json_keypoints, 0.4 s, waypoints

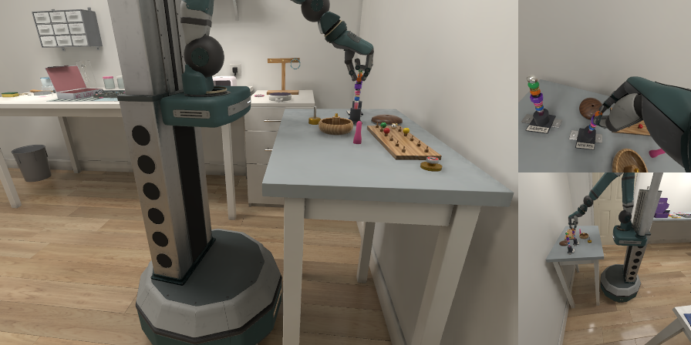R 495 139 941, 8 34 -94, 98 -18 2, 2, tips 15 35 125, 16 61 126, 7 44 68. Base. Camera 477 -845 1033, -27 88 -39, 96 28 -3
{"arm": {"points": [485.7, 98.1, 1053.1, 484.4, 140.9, 940.4, 506.3, 136.8, 940.8], "thumb": [15.3, 35.1, 124.7], "index": [15.8, 60.6, 125.7], "middle": [6.7, 44.2, 67.5]}, "base": [0.0, 0.0, 0.000]}

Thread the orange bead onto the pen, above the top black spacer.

{"arm": {"points": [485.6, 98.3, 1053.2, 481.7, 141.4, 940.5, 508.9, 136.3, 941.0], "thumb": [15.1, 30.6, 124.9], "index": [15.5, 65.3, 126.0], "middle": [6.7, 44.2, 67.7]}, "base": [0.1, 0.0, 0.000]}
